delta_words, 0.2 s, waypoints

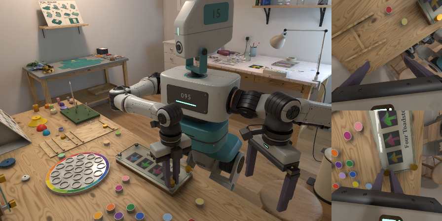R 5 562 611, 0 100 0, 87 0 49, 21. L 270 492 500, 0 100 1, -31 -2 95, 128. Base. Camera 617, -1 43 90, 100 3 0

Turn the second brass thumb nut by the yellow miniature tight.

R right 0 cw 17 close 9 L right 0 B500500500
